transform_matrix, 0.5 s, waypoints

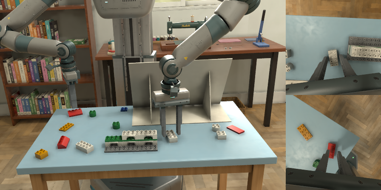R 305 -217 50, 0 0 -100, -84 -54 0, 30. L 502 254 29, 0 0 -100, 36 -93 0, 46. Base. Camera 1476 336 557, -92 -17 -36, -17 98 -5
right matrix: 0.541 -0.841 0.003 0.305 -0.841 -0.541 0.000 -0.217 0.002 -0.002 -1.000 0.050; gripper: 0.030
left matrix: 0.934 0.356 -0.003 0.502 0.356 -0.934 -0.001 0.254 -0.003 0.000 -1.000 0.029; gripper: 0.046
base: 0.000 0.000 0.000

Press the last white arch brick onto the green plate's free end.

left matrix: 0.935 0.356 -0.005 0.501 0.356 -0.935 -0.002 0.254 -0.005 0.001 -1.000 0.022; gripper: 0.006
